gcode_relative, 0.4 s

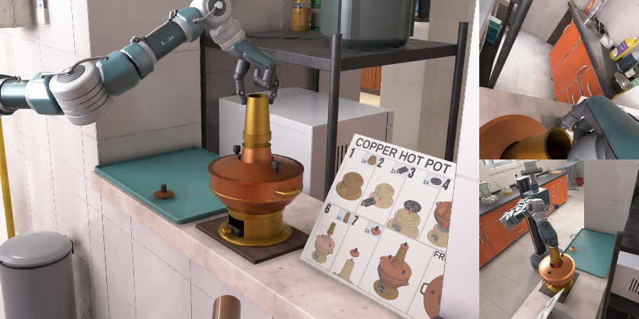R 630 -474 334, 0 0 -100, 91 -41 0, 28, tips 15 17 124, 15 76 125, 6 45 63, -10 42 56, -22 42 51. Base. Camera -86 -1619 629, 48 82 -31, 86 -50 0

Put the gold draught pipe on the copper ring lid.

G91 G1 X0.0 Y0.2 Z-8.9 A0.0 B0.0 C0.0 S12.8
